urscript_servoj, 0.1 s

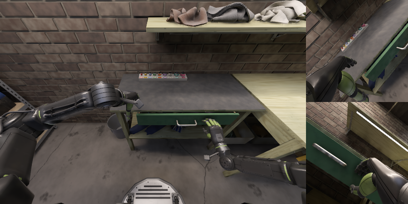R joints 40 66 -104 95 99 71 -27, 463 -334 701, 86 12 -50, 50 5 86, 40, tips 15 19 124, 21 74 125, 4 75 126, -13 75 121, -27 77 109. L joints 70 43 -66 128 47 -87 60, 445 97 888, 9 -1 -100, -95 29 -9, 96, tips 15 12 123, 21 -105 124, 4 -106 125, -13 -107 121, -28 -103 103. Torso joints 308. Base. Head 0 45. Camera 101 -1 1279, 71 0 -71, 0 -100 0
servoj([0.7066, 1.1478, -1.8116, 1.6631, 1.7236, 1.2351, -0.4630]) # right
rq_move(149) # right
set_thumb([0.015, 0.019, 0.124]) # right
set_index([0.021, 0.074, 0.125]) # right
set_middle([0.004, 0.075, 0.126]) # right
set_ring([-0.013, 0.075, 0.121]) # right
set_little([-0.027, 0.077, 0.109]) # right
servoj([1.2232, 0.7433, -1.1493, 2.2398, 0.8210, -1.5226, 1.0417]) # left
rq_move(0) # left
set_thumb([0.015, 0.012, 0.123]) # left
set_index([0.021, -0.105, 0.124]) # left
set_middle([0.004, -0.106, 0.125]) # left
set_ring([-0.013, -0.107, 0.121]) # left
set_little([-0.028, -0.103, 0.103]) # left
set_torso([0.308])
set_base([0.000, 0.000, 0.0000])
set_head([-0.0011, 0.7863])

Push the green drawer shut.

servoj([0.7494, 1.1341, -1.8429, 1.6424, 1.7451, 1.2255, -0.4516]) # right
rq_move(138) # right
set_thumb([0.015, 0.020, 0.124]) # right
set_middle([0.003, 0.083, 0.128]) # right
servoj([1.2229, 0.7427, -1.1497, 2.2381, 0.8208, -1.5218, 1.0409]) # left
set_index([0.021, -0.105, 0.125]) # left
set_little([-0.028, -0.104, 0.102]) # left
set_head([-0.0028, 0.7855])
